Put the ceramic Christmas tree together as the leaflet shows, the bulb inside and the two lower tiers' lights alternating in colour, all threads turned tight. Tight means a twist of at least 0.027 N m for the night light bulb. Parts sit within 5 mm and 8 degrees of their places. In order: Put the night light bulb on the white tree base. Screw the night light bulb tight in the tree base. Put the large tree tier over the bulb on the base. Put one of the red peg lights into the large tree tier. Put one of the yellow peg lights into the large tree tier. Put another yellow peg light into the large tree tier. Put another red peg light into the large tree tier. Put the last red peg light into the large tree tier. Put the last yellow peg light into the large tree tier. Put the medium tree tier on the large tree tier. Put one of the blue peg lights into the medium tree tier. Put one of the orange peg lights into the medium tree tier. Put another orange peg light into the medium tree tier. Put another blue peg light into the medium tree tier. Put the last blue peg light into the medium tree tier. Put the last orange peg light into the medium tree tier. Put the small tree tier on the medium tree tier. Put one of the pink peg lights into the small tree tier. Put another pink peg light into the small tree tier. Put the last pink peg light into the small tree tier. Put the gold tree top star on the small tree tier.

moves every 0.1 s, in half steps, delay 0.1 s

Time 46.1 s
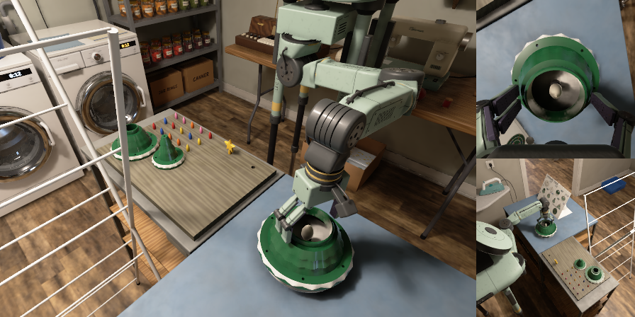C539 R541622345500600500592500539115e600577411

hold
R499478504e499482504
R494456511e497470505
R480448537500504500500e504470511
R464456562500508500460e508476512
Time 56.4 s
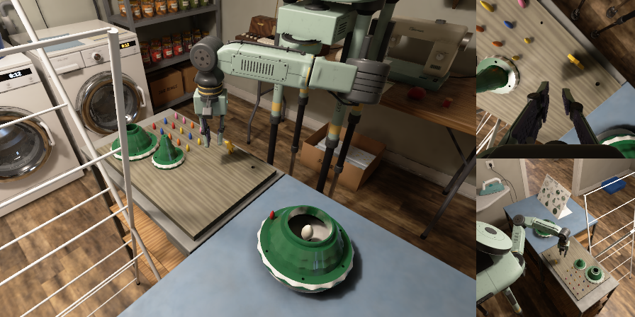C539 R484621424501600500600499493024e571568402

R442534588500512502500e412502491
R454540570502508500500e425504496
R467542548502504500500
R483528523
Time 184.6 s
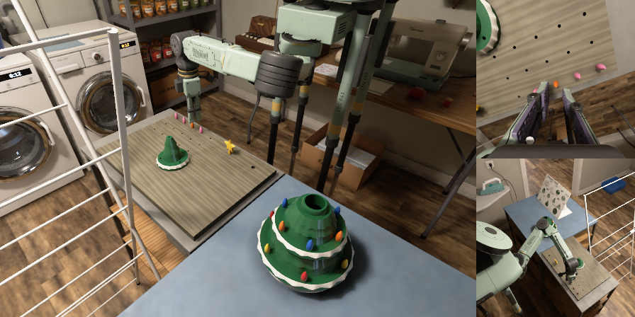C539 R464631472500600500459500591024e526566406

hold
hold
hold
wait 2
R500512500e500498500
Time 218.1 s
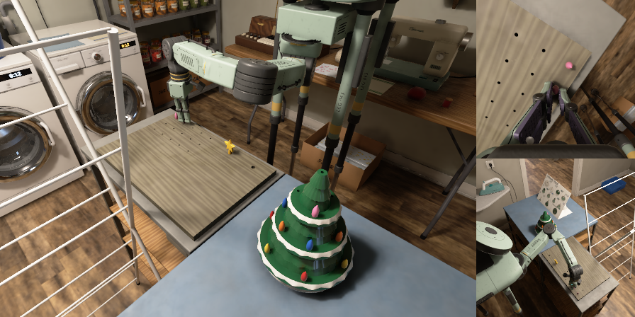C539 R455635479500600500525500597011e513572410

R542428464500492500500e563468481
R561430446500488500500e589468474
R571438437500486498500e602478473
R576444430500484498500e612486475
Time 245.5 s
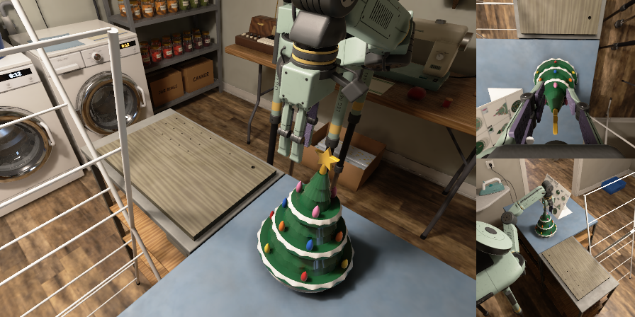C539 R528576357500600500568500573043e588552414

R444494549500500500500
R459496538
R477498522
hold
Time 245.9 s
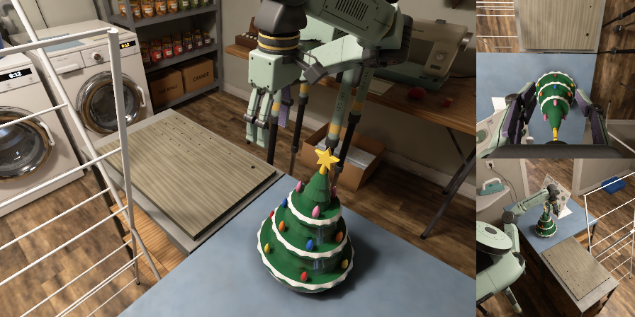C539 R518575366500600500568500573069e586550414

hold
hold
hold
hold
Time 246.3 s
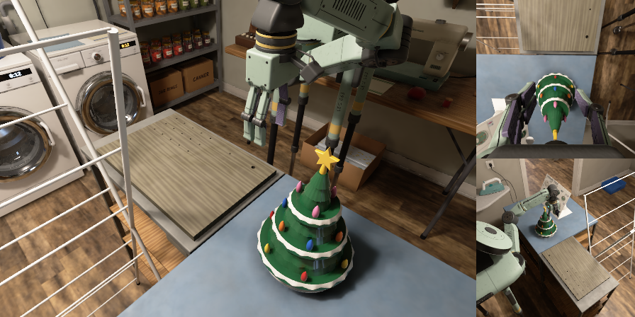C539 R518575367500600500568500573069e585550414

hold
hold
hold
hold
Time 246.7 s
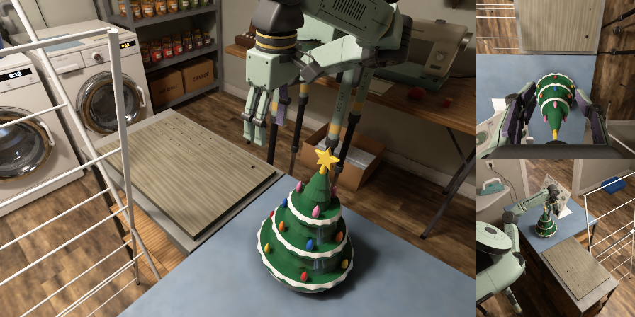C539 R518575367500600500568500573069e585550414

hold
hold
hold
hold
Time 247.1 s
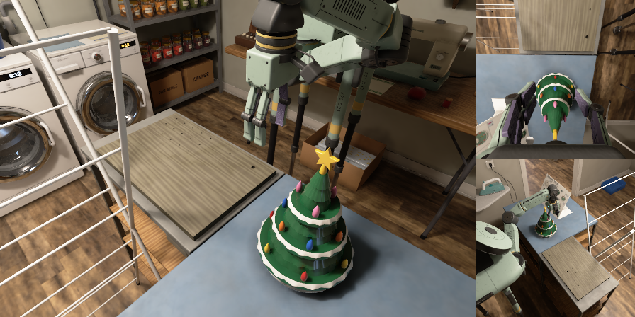C539 R518575367500600500568500573069e585550414

done
